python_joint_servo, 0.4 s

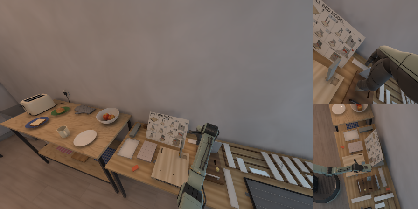R joints 0 31 95 8 -89 -11, 736 48 280, 0 0 -100, 97 23 0, 40, tips 19 15 148, 20 97 150, 8 52 89, -14 48 80. Torso joints 757. Base. Head 31 33. Camera 107 46 957, 72 43 -55, 51 -86 0
arm.servo_j([-0.002, 0.539, 1.653, 0.139, -1.562, -0.189])
arm.gripper.move(0.040)
arm.move_thumb(0.019, 0.015, 0.148)
arm.move_index(0.020, 0.097, 0.150)
arm.move_middle(0.008, 0.052, 0.089)
arm.move_ring(-0.014, 0.048, 0.080)
torso.move(0.757)
base.move(0.000, 0.000, 0.000)
head.move(0.540, 0.578)

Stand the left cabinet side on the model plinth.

arm.servo_j([0.119, 0.600, 1.540, 0.211, -1.531, -0.296])
arm.move_thumb(0.020, 0.015, 0.148)
arm.move_index(0.020, 0.096, 0.150)
head.move(0.540, 0.580)
